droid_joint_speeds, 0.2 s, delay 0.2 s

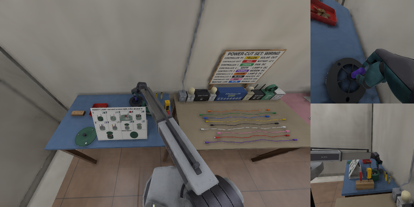R joints -38 81 324 20 -49 -35, 706 601 93, 0 0 -100, 43 90 0, 1, tips 15 33 121, 15 65 122, 7 33 77, -8 29 70, -16 30 60. Torso joints 717. Base. Camera 29 193 893, 62 17 -77, 27 -96 0

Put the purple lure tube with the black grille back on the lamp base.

[-0.01, 0.27, -0.021, -0.10, -0.23, 0.19, 1.00, 0.000, 0.000, 0.000, 0.000, 0.000, 0.000, 0.000, 0.000, -0.007, 0.000, 0.001, -0.007, 0.000, 0.000, 0.000, 0.000, 0.000, 0.000, 0.00]
